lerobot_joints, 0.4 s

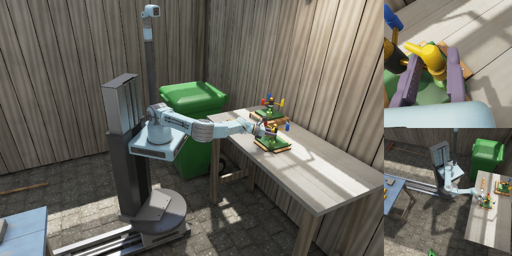R joints 39 80 76 110 28 -66 119, 726 84 113, 96 17 -23, 18 -98 1, 32. Torso joints 526. Base. Camera 656 -1247 832, -26 84 -48, 96 30 0
{"j1.pos": 39.4, "j2.pos": 80.3, "j3.pos": 75.7, "j4.pos": 110.1, "j5.pos": 27.7, "j6.pos": -66.4, "j7.pos": 118.8, "grip.pos": 45, "t1.pos": 525.7, "forward.pos": 0.0, "left.pos": 0.0, "turn_left.pos": 0.0}

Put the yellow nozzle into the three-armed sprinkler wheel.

{"j1.pos": 39.7, "j2.pos": 80.1, "j3.pos": 75.7, "j4.pos": 110.5, "j5.pos": 27.8, "j6.pos": -66.3, "j7.pos": 118.7, "grip.pos": 46, "t1.pos": 525.6, "forward.pos": 0.0, "left.pos": 0.0, "turn_left.pos": 0.0}
